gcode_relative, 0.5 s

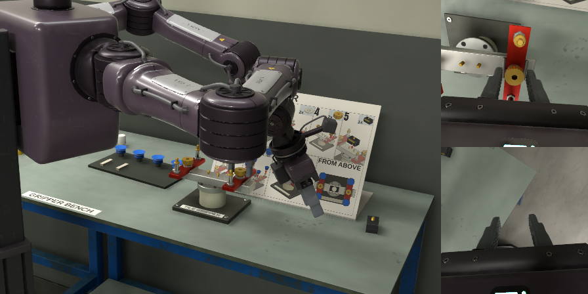R 389 -406 183, 37 -21 -91, -49 -87 0, 44. L 493 -77 121, 0 0 -100, 43 -90 0, 37. Base. Camera -486 -1145 714, 61 71 -35, 77 -64 3

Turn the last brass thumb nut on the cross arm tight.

T2 G91 G1 X0.0 Y0.2 Z-0.1 A0.0 B-0.3 C57.5 S37.2
